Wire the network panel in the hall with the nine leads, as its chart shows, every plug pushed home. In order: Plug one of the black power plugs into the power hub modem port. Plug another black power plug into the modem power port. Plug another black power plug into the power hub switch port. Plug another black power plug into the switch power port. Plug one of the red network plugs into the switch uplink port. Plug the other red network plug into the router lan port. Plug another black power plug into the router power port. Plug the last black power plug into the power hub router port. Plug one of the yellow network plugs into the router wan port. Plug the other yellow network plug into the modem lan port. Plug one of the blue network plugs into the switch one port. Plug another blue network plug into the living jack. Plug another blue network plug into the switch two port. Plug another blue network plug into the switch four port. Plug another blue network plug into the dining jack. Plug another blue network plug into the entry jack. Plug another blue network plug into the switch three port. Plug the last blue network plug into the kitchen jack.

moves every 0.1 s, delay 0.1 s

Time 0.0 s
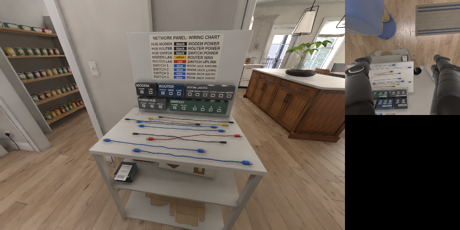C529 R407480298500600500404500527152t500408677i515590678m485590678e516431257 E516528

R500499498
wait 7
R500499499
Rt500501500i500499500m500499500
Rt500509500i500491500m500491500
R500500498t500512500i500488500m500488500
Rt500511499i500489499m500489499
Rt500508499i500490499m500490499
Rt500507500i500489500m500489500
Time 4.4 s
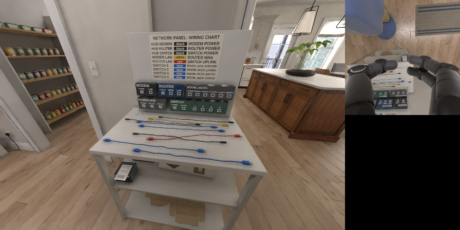C529 R407480297500600500404500527022t500477659i515522660m485522660e514431257 E516528

B500535510
R494502501 B499545513
R503499497500500500500 B500500500
B500502500
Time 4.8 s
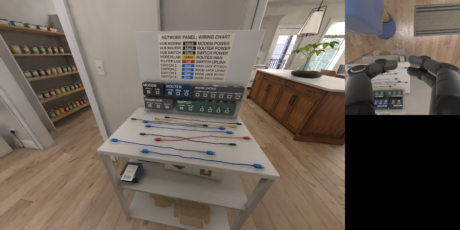C529 R406481297501600500404501527022t500477659i515522660m485522660e518431255 E516528

R505496498 B500502500
hold
R494502501
hold
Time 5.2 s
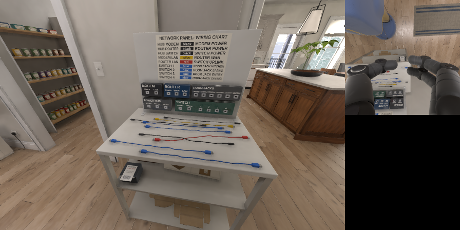C529 R407480297499600500404499527022t500477659i515522660m485522660e516431256 E516528

hold
hold
hold
hold
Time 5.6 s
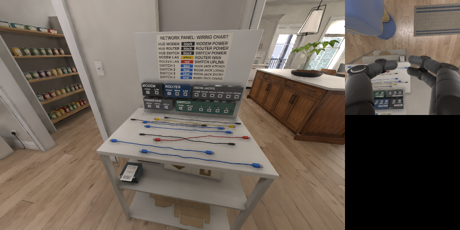C529 R407480297499600500404499527022t500477659i515522660m485522660e516431256 E516528

hold
hold
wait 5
R500499498500502500500
R501499498499504501500
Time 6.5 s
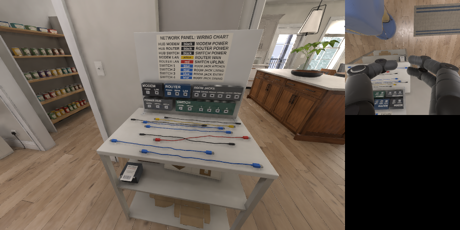C529 R407480297500600500404500528022t500477659i515522660m485522660e516431256 E516528

R502499498498505501500
R502500498498507501500
R502500499497510501500
R502499498496513502500
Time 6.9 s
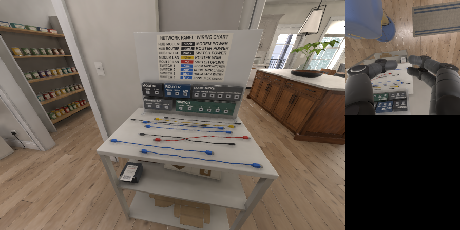C529 R407480297498600498406499535022t500477659i515522660m485522660e518430256 E516528

R503499499496514502500
R503500498495516502500
R503500498494518502500
R503500500494520502500
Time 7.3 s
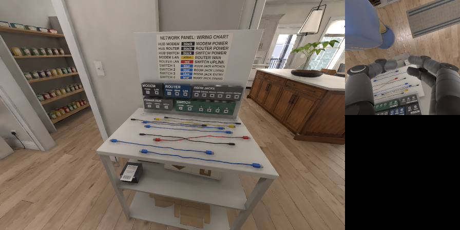C529 R408480297494599491418500557022t500477659i515522660m485522660e524429259 E516528

R504500501493522502500
R504500501492524502500
R504501502492525501500
R504500503492527501500
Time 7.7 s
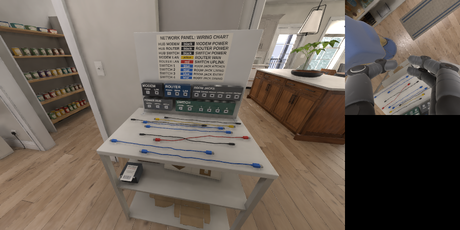C529 R410481298487598483442507581022t500477659i515522660m485522660e532429261 E516528

R504501504491528501500
R505502506490530500500
R506503508489532500500
R506504510488533500500e524500508
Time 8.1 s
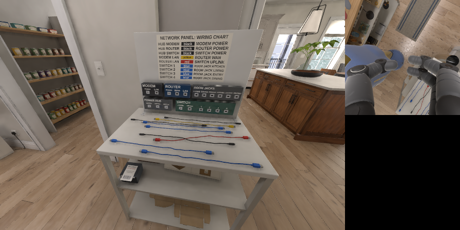C529 R411482300478595476482520596022t500477659i515522660m485522660e542428265 E516528

R507504511488533499500
R507505513487534498500
R509507515487536498500
R511509517486536497500
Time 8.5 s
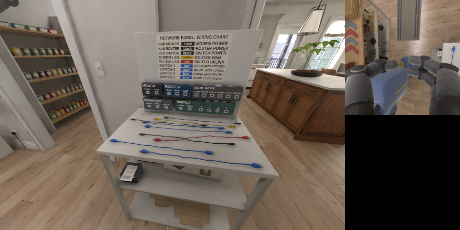C529 R414484306467590472531539587022t500477659i515522660m485522660e553429269 E516528

R512510518486537497500
R514512521485538497500
R516514521485538496500
R518517523485538495500
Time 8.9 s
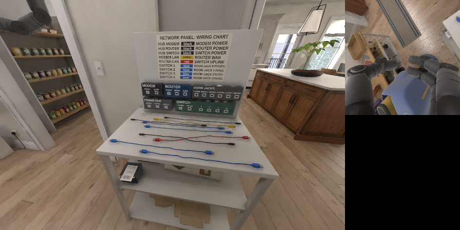C529 R420489315455585473572552546022t500477659i515522660m485522660e566431273 E516528

R519518524485539495500
R521520524485539496500
R525522525484539496500
R528525525484539495500
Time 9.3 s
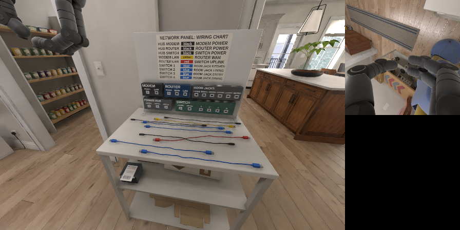C529 R429498326447583481585551485022t500477659i515522660m485522660e580435277 E516528

R529526525485538495500
R531528524485538495500
R534529523486538495500e528510503
R537530521487537495500e528510503
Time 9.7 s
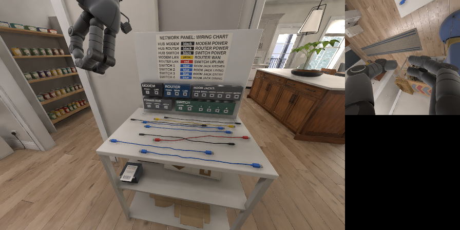C529 R443510337444583492562535430022t500477659i515522660m485522660e592439279 E516528

R539532520487537495500e527511504
R540532519487537495500e526511503
R541532517488535495500e525512503
R543532515489535495500e524512502
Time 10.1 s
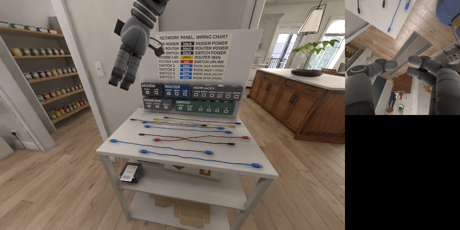C529 R461524347448585505515515402022t500477659i515522660m485522660e605445281 E516528

R544531512491534495500e524511501
R545530510492533496500e523512501
R545530509492532496500e522512501
R544529508493530496500e520512501
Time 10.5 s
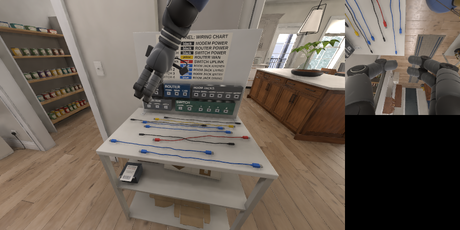C529 R478536352456589515471502404022t500477659i515522660m485522660e614449281 E516528

R543527505495529496500e519511501
R544526503495528496500e518511500
R542523502496526496500e517511500
R540522501497525496500e516512501
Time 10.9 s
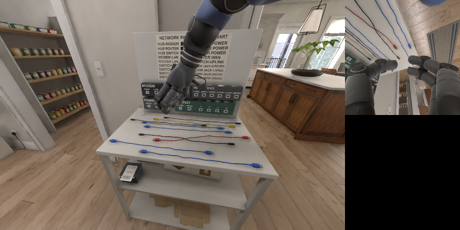C529 R501550355469592524429494429022t500477659i515522660m485522660e625457282 E516528

R538520499498523496500e515511500
R536518499498521497500e514510500
R534516498499520497500e513509500
R532515497499518497500e512509500
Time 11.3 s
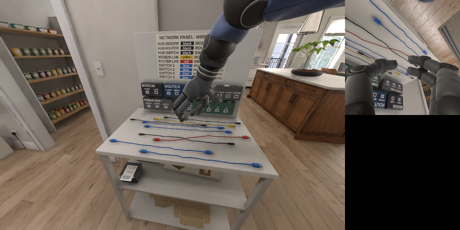C529 R519559356481594529410495457022t500477659i515522660m485522660e632461281 E516528

R528513497500516497500e510509500
R526511497500515497500e509508500
R523509496500513497500e509507500
R520507497501511498500e508506500
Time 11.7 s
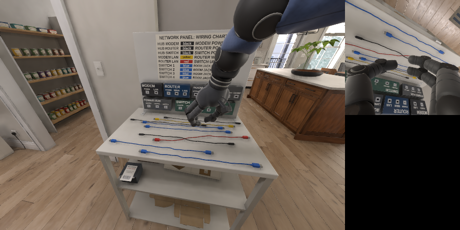C529 R531565355490594532402497478022t500477659i515522660m485522660e636464281 E516528

R517506497501510498500e507506500
R514505497500508498500e506506500
R510504498500506499500e505505500
R507503498501505499500e504503500
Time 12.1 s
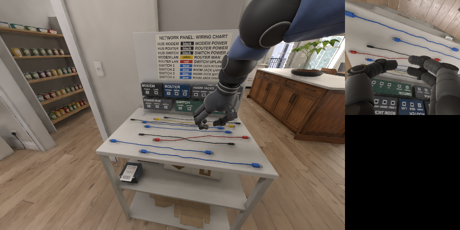C529 R540568354497594534400499494022t500477659i515522660m485522660e639467281 E516528

R504501498501503499500e503503501
R501500498
hold
hold
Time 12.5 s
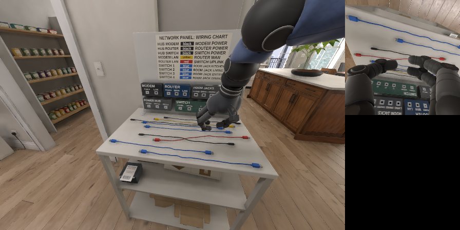C529 R542569353499594534400500498022t500477659i515522660m485522660e640467281 E516528

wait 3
R498498499
R497498499
hold
hold
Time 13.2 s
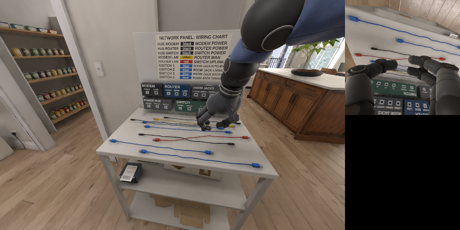C529 R541569353499594534400500498022t500477659i515522660m485522660e639467281 E516528

hold
B500503501
B500512503
B500525507
B499537510
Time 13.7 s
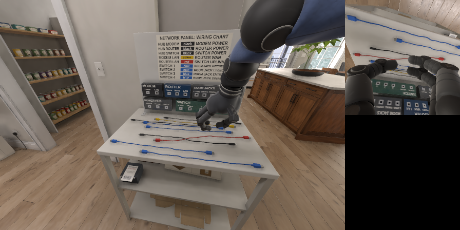C529 R541569354499594535400499498022t500477659i515522660m485522660e635467283 E516528

B499548513
B499555516
B499561517
B499563517
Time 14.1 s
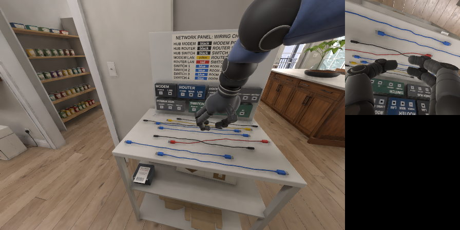C529 R541569354499594534400500498022t500477659i515522660m485522660e635467283 E516528

B499563518
B499559517
B499551514
B500542512
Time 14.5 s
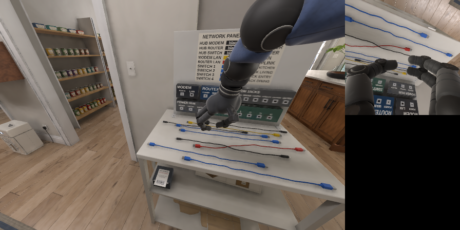C529 R542569353499594534400500498022t500477659i515522660m485522660e638467282 E516528

B500531509
R500499499 B500517505
hold
hold
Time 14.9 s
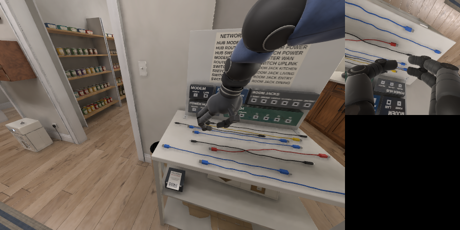C529 R542569353499594534400500498022t500477659i515522660m485522660e641467280 E516528

hold
hold
hold
hold
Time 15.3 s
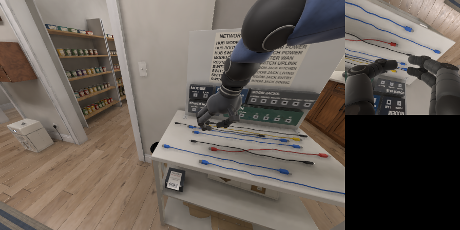C529 R541569353499594534400500498022t500477659i515522660m485522660e639467281 E516528

hold
hold
hold
hold
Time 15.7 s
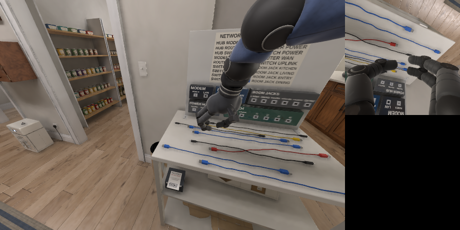C529 R542569353499594534400500498022t500477659i515522660m485522660e639467281 E516528

E493506
E473523
E449543
E437554
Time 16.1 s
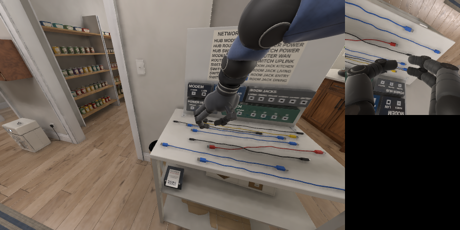C530 R538568355498594534400500494022t500477659i515522660m485522660e638467286 E514530

E447546
hold
hold
hold
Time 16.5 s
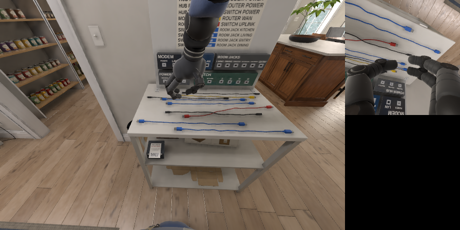C541 R508564362490594533404500472022t500477659i515522660m485522660e621463317 E501541

hold
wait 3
R499498499
R499495499e503499501
R499492499e503495501
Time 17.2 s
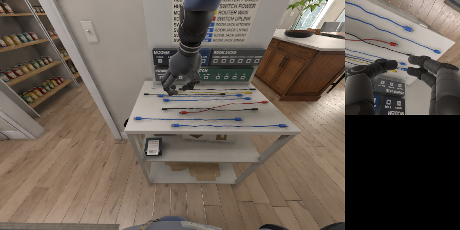C542 R506564362490594533404500470022t500477659i515522660m485522660e620462319 E500542

R499488499e502491501
R499485499e502488501
R499482499e503485501
R499479498e503482500
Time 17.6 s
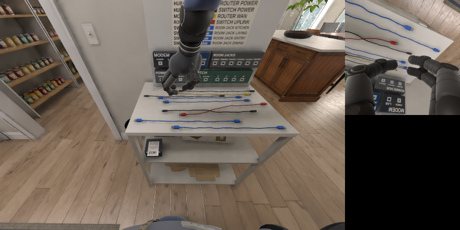C542 R506564362490594533404500470022t500477659i515522660m485522660e620461319 E500542

R499476498e503481499
R499473499e503480498
R499474499e503481499
R498477499e502482501
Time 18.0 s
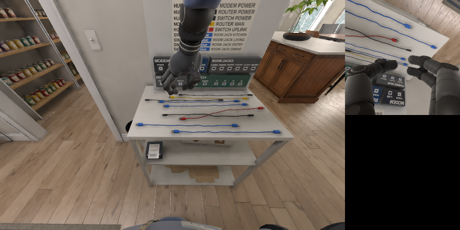C542 R506562362490594533404500470022t500477659i515522660m485522660e620461318 E500542

R498480499e502483502
R499479499e503482501
R499477499e503481500
R499478499e503481500
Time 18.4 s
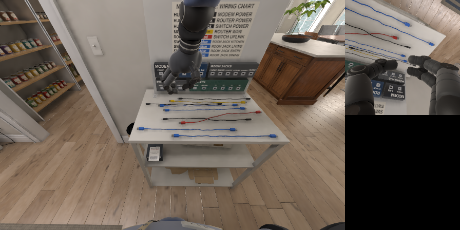C542 R506563362490594533404500470022t500477659i515522660m485522660e620461318 E500542

R499478499e503481501
R499478499e503481501
R498476499e503480500
R498478498e503482500
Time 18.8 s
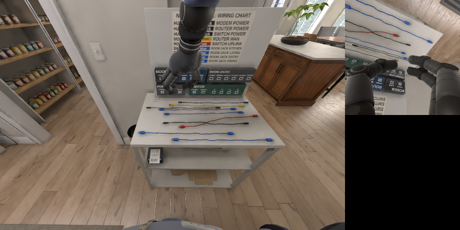C542 R506563362490594533404500470022t500477659i515522660m485522660e620461318 E500542

R499479498e503483500
R499479499e503483501
R499479499e503482501
R499480499e503482501
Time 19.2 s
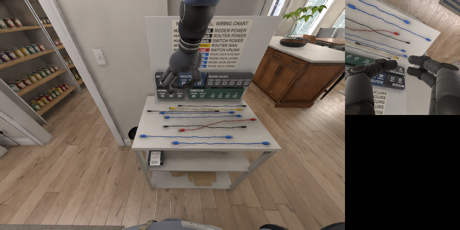C542 R506562362490594533404500470022t500477659i515522660m485522660e620461318 E500542

R499480499e503482501
R498478499e503482501
R498477498e503482501
R499477498e503482500
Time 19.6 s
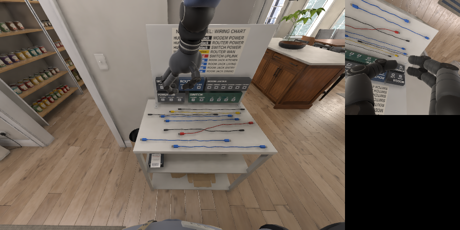C542 R506562362490594533404500470022t500477659i515522660m485522660e620461318 E500542

R499478499e503482500
R499479499e503482501
R498479499e503482501
R498478499e503482500
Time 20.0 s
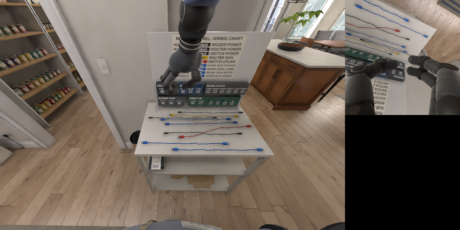C542 R506563362490594533404500470022t500477659i515522660m485522660e620461318 E500542

R499479498e503483500
R499479498e503483501
R499479499e503482501
R498478499e503481501
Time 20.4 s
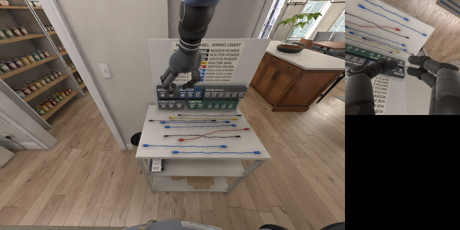C542 R506562362490594533404500470022t500477659i515522660m485522660e620461318 E500542

R498478498e503482501
R499479498e503482500
R499479499e503482500
R499477499e503482500
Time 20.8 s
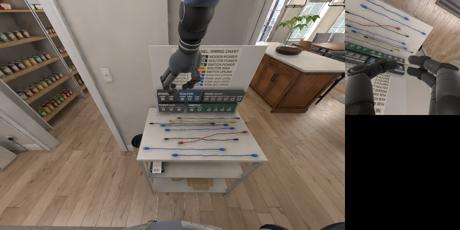C542 R506563362490594533404500470022t500477659i515522660m485522660e620461318 E500542

R498478498e503483501
R498480498e503483501
R499483499e503484502
R499485499e503485503
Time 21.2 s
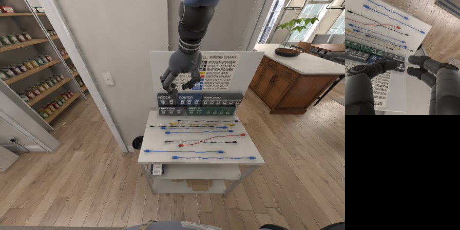C542 R506563362490594533404500470022t500477659i515522660m485522660e620461318 E500542

R499489499e503490502
R498493498e503495501
R498496498
hold
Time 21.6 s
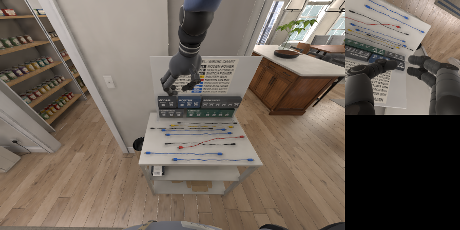C542 R506565362490594533404500470022t500477659i515522660m485522660e619462319 E500542

R499498499
hold
hold
R494496503
R489497509500499500500
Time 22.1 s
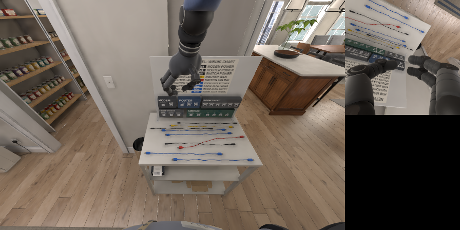C542 R506564362490594533404500470022t500477659i515522660m485522660e619462319 E500542

R484511516499494499500
R480527521498490499500
R479538523498488499500e489524530
R479541522498487499500e489525530
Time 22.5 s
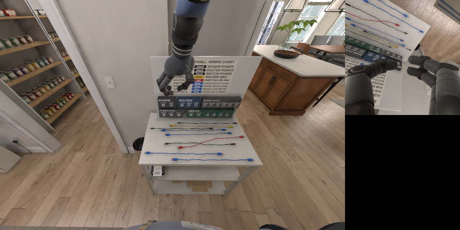C542 R499572370488595529408500461022t500477659i515522660m485522660e612468330 E500542

R480541520498486500500e489528530
R479541520498486499500e488529530
R480541520499486499500e485529528
R479541521499486499500e484529527
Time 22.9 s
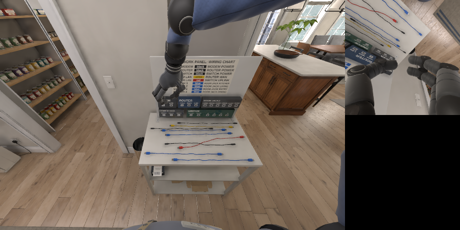C542 R490590379485596522418500443022t500477659i515522660m485522660e605479342 E500542

R479542522499486499500e482530527
R479541522499487499500e481529525
R479542522499487499500e478529524
R479541521499487499500e477528522
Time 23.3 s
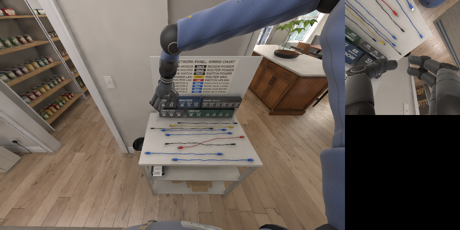C542 R482609389483597516431500428022t500477659i515522660m485522660e595491353 E500542

R479542521499486498500e474528522
R479542522499486498500e472529521
R478541522500487498500e471528519
R479541521500487499500e469528517
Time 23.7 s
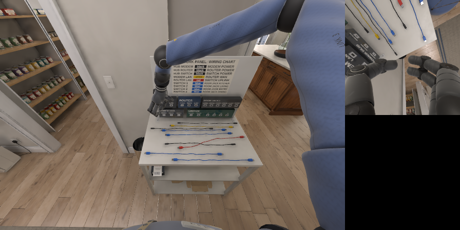C542 R473628399484598509447499415022t500477659i515522660m485522660e581502362 E500542

R479541521500486498500
R479541521500486498500
R479541522500487498500
R479541522500487498500e462528511
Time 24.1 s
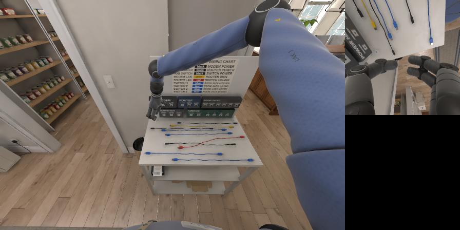C542 R465646409485599505466499406022t500477659i515522660m485522660e566514368 E500542

R479541522500487498500e458528509
R479541522501486498500e456530508
R479541522501486498500
R480541521501487497500
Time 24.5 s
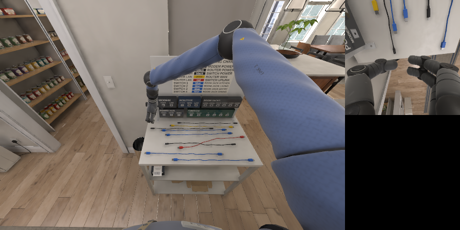C542 R456665419488599500486499401022t500477659i515522660m485522660e548526371 E500542

R481540518501488497500e464546504
R483537516502489498500e471549503
R489531511502492499500e482543502
R493522506501496499500e488530501
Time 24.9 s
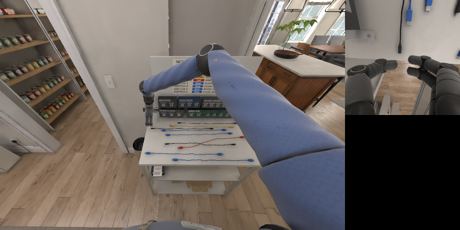C542 R450681426492600499502499400022t500477659i515522660m485522660e537540372 E500542

R497511501
hold
R500498499501500500500
hold
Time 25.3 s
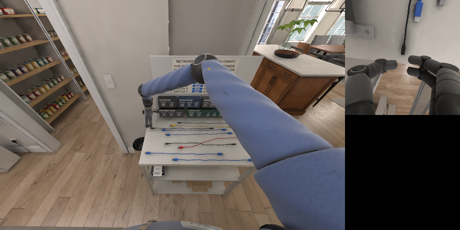C542 R448687428493600499506499400022t500477659i515522660m485522660e534547372 E500542

hold
hold
hold
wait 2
R504504500
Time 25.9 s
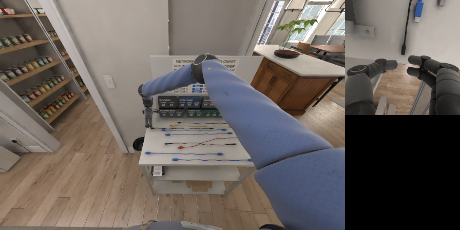C542 R448687428493600499506500400022t500477659i515522660m485522660e534547372 E500542

R509511500
R512516499
R512518499
R509517499e508520503
